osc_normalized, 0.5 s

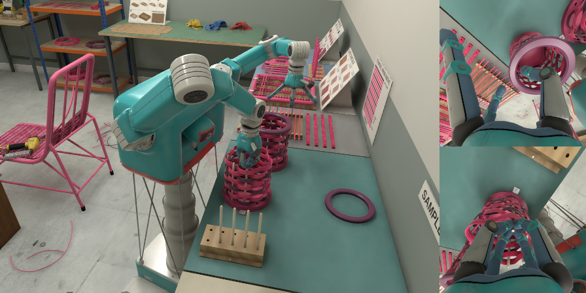R 333 -48 207, 0 1 -100, -100 10 1, 1, tips 0 -7 122, 8 0 122, 0 7 123, -7 0 123. L 351 348 282, 1 -1 -100, 28 -96 1, 39, tips 0 26 123, 95 0 110, 0 -26 123, -95 0 109. Base. Camera 679 -919 880, -39 74 -54, 88 47 2

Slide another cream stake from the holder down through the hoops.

[-0.002, -0.006, 0.073, 0.000, 0.000, 0.000, 1.00, 0.000, 0.000, 0.000, 0.000, 0.000, 0.000, 0.000, 0.000, 0.000, 0.000, 0.000, 0.000, 0.000, 0.000, 0.000, 0.000, 0.000, 0.000, 0.37, 0.000, 0.000, 0.000, 0.000, 0.000, 0.000, 0.000, 0.000, 0.000, 0.000, 0.000, 0.000, 0.000, 0.000, 0.000]
